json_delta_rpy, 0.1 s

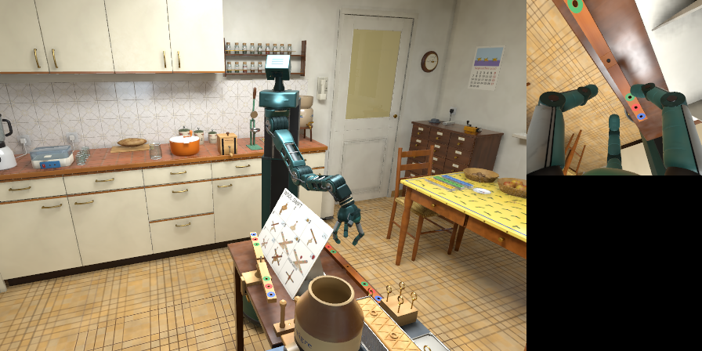R 546 384 902, 0 0 -100, -49 -87 0, 57, tips 0 -37 152, 32 18 152, -32 18 152. Base. Camera 1755 281 1599, -92 -20 -34, -21 98 0

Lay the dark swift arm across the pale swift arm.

{"arm": {"position": {"x": -0.3, "y": 0.0, "z": -17.6}}}
